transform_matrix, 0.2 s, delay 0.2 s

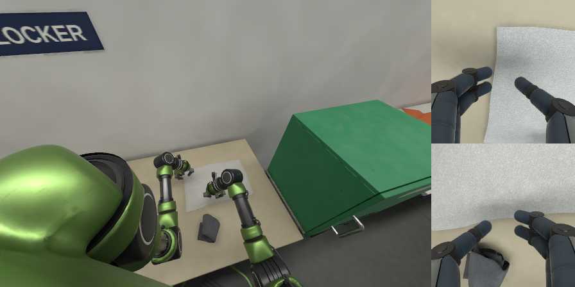R 408 209 889, 12 11 -99, 65 -76 -1, 30, tips 0 -24 145, 12 23 147, -12 22 147. L 437 434 877, 12 10 -99, 70 -72 1, 30, tips 0 24 146, 12 -23 147, -12 -22 147. Base. Head 28 46. Camera 104 40 1665, 61 32 -72, 47 -88 0
right matrix: 0.751 0.651 0.115 0.408 0.641 -0.759 0.110 0.209 0.159 -0.008 -0.987 0.889; gripper: 0.030; thumb: 0.000 -0.024 0.145; index: 0.012 0.023 0.147; middle: -0.012 0.022 0.147
left matrix: 0.708 0.697 0.116 0.437 0.690 -0.717 0.099 0.434 0.152 0.009 -0.988 0.877; gripper: 0.030; thumb: 0.000 0.024 0.146; index: 0.012 -0.023 0.147; middle: -0.012 -0.022 0.147
base: 0.000 0.000 0.000
head: 0.488 0.803

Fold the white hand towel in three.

right matrix: 0.721 0.689 0.069 0.361 0.686 -0.724 0.071 0.260 0.099 -0.004 -0.995 0.879; middle: -0.012 0.023 0.147
left matrix: 0.722 0.692 0.024 0.476 0.692 -0.722 0.017 0.458 0.029 0.004 -1.000 0.858; thumb: 0.000 0.024 0.145; index: 0.012 -0.022 0.147
